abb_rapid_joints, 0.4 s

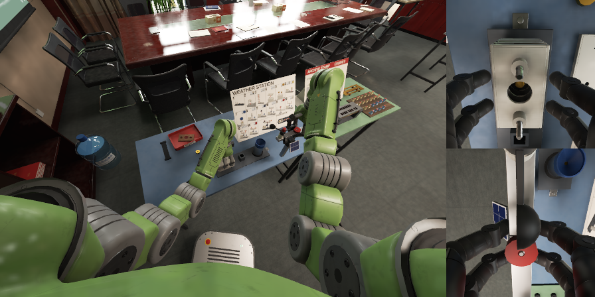R joints 10 20 73 19 121 147 81, 596 -287 273, -1 0 -100, 86 51 -1, 16, tips 19 -15 145, 18 17 145, -18 17 145, -18 -16 145. L joints -20 15 17 77 125 141 -5, 521 41 89, 0 0 -100, 87 50 0, 62, tips 19 38 147, 18 -40 146, -18 -39 147, -18 38 146. Torso joints 753. Base. Camera 107 6 808, 56 6 -83, 10 -99 0
T_ROB_R: MoveAbsJ [9.8,20.5,72.7,18.8,120.7,146.7,80.6], vmax, fine, tool0;
T_ROB_R: g_MoveTo 16.3;
T_ROB_R: Set_thumb [19.1,-15.2,145.2];
T_ROB_R: Set_index [18.4,17.1,145.2];
T_ROB_R: Set_middle [-18.4,16.7,145.1];
T_ROB_R: Set_ring [-18.4,-15.8,145.2];
T_ROB_L: MoveAbsJ [-19.5,15.5,16.8,77.3,125.4,140.9,-5.4], vmax, fine, tool0;
T_ROB_L: g_MoveTo 61.9;
T_ROB_L: Set_thumb [18.6,38.0,146.6];
T_ROB_L: Set_index [18.4,-39.9,146.4];
T_ROB_L: Set_middle [-18.4,-39.2,146.5];
T_ROB_L: Set_ring [-18.4,37.8,146.2];
Set_torso [752.5];
Set_base [0.0,0.0,0.0];

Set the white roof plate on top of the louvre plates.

T_ROB_R: MoveAbsJ [9.8,20.4,72.9,18.7,120.5,146.9,80.4], vmax, fine, tool0;
T_ROB_R: g_MoveTo 1.7;
T_ROB_R: Set_thumb [19.1,22.7,119.3];
T_ROB_R: Set_index [17.4,-36.0,99.2];
T_ROB_R: Set_middle [-19.4,-35.2,103.2];
T_ROB_R: Set_ring [-19.4,35.4,101.1];
T_ROB_L: MoveAbsJ [-19.6,14.8,19.3,77.4,122.4,144.8,-8.3], vmax, fine, tool0;
T_ROB_L: g_MoveTo 69.5;
T_ROB_L: Set_thumb [18.6,44.0,146.5];
T_ROB_L: Set_index [18.4,-44.4,146.4];
T_ROB_L: Set_middle [-18.4,-43.5,146.5];
T_ROB_L: Set_ring [-18.4,43.7,146.1];
Set_base [-0.1,0.0,0.0];
